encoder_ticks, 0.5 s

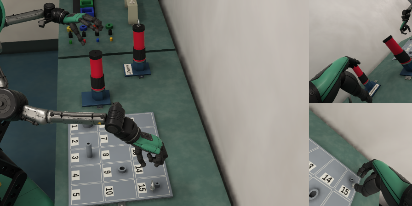R joints -15 43 52 70 54 -60 -25, 269 -741 103, -1 1 -100, 87 -49 -1, 25, tips 15 27 125, 24 66 126, 6 66 125, -10 40 67, -22 39 60. L joints 30 7 -16 63 95 -57 -86, 570 -13 156, 27 -66 -70, -26 65 -71, 96, tips 15 12 123, 21 -106 124, 4 -106 125, -12 -107 122, -28 -104 102. Torso joints 342. Base. Camera -525 -1660 1184, 54 61 -58, 75 -67 0
1877,2532,2638,2844,2663,1365,1764,25,15,27,125,24,66,126,6,66,125,-10,40,67,-22,39,60,2392,2123,1865,2770,3126,1398,1068,96,15,12,123,21,-106,124,4,-106,125,-12,-107,122,-28,-104,102,342,0,0,2048

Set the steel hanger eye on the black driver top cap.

1920,2549,2616,2732,2677,1421,1700,24,15,27,125,24,66,126,6,67,125,-10,40,66,-21,39,59,2392,2123,1865,2770,3125,1398,1068,96,15,12,123,21,-106,124,4,-106,125,-12,-107,122,-28,-104,102,342,0,0,2048
